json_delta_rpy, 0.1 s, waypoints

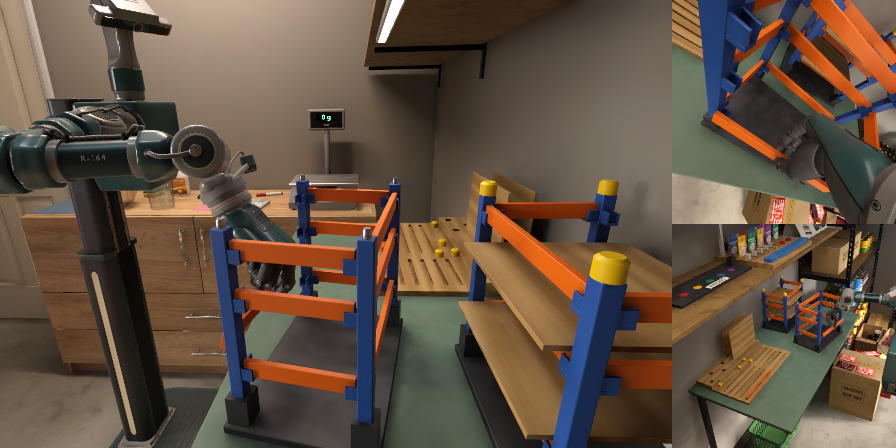R 485 -452 128, -17 3 -99, 97 -19 -17, 3, tips 15 39 125, 23 57 126, 6 56 125, -11 43 56, -22 42 51. Base. Camera 630 -951 400, -7 95 -31, 100 6 -2

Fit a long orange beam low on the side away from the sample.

{"arm": {"position": {"x": -0.1, "y": -0.2, "z": 0.6}, "grip": 0.00, "thumb": {"thumb_x": 2.1, "thumb_y": 20.1, "thumb_z": -8.0}, "index": {"index_x": -1.8, "index_y": -10.0, "index_z": -3.6}, "middle": {"middle_x": -0.5, "middle_y": -9.8, "middle_z": -4.6}, "ring": {"ring_x": -0.2, "ring_y": 0.3, "ring_z": -0.2}, "little": {"little_x": 0.8, "little_y": -0.9, "little_z": 0.9}}, "base": {"forward": 0.0, "left": -0.6, "turn_left": 0.0}}
